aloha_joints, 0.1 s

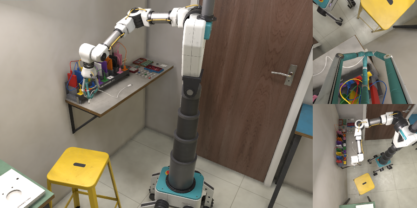R joints 84 17 -110 91 77 -69 64, 600 -5 929, 9 -4 -100, 97 24 8, 1, tips 0 -7 200, 5 3 199, -6 4 200. Torso joints 512. Base. Camera -104 1242 1737, 20 -83 -52, -97 -25 4
[1.464, 0.305, -1.924, 1.583, 1.349, -1.206, 1.116, 0.00, 0.000, -0.007, 0.200, 0.005, 0.003, 0.199, -0.006, 0.004, 0.200, 0.512, 0.000, 0.000, 0.000]

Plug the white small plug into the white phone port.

[1.529, 0.407, -1.908, 1.717, 1.373, -1.264, 1.116, 0.00, 0.000, 0.002, 0.197, -0.005, -0.003, 0.195, 0.006, -0.003, 0.195, 0.512, 0.000, 0.000, 0.000]
